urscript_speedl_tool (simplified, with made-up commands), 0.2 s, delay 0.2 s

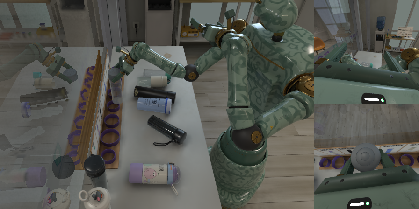R -217 820 1045, -71 69 -11, -20 -5 98, 66. L 200 442 896, -32 7 94, 91 28 29, 110. Base. Camera 1074, 1 70 71, 100 -2 0

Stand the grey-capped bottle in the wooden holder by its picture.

right: speedl(in_tool([0.005, 0.005, 0.089, -0.01, 0.00, 0.05]), a=5)
right: rq_move(126)
left: speedl(in_tool([0.000, 0.000, 0.000, 0.00, 0.00, 0.00]), a=5)
left: rq_move(0)
set_base([0.000, 0.000, 0.00])
